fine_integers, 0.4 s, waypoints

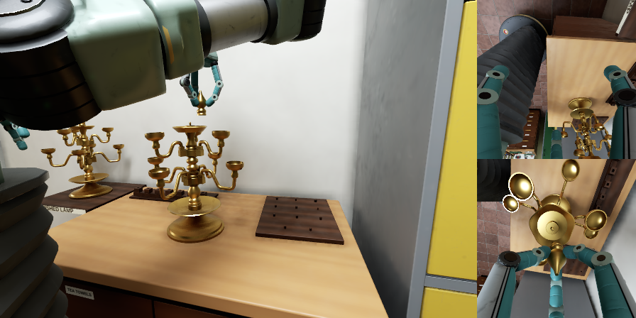R 389 -390 1242, 0 0 -100, 68 -73 0, 22, tips 0 -18 146, 16 10 145, -17 9 145. L 429 73 1153, -14 -28 -95, 99 4 -15, 142, tips 0 82 147, 71 -41 147, -71 -41 147. Base. Camera -209 -340 1198, 96 -23 -18, -24 -97 -2
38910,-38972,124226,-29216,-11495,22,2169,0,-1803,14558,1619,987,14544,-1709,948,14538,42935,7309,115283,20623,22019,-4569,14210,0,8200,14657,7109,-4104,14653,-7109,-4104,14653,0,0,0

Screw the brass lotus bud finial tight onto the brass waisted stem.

38988,-35923,123936,-27756,-14665,36,704,0,-167,13717,-475,-297,13221,350,-258,13297,42938,7297,115286,20622,22020,-4574,14210,0,8202,14656,7110,-4104,14652,-7110,-4105,14652,2,4,0
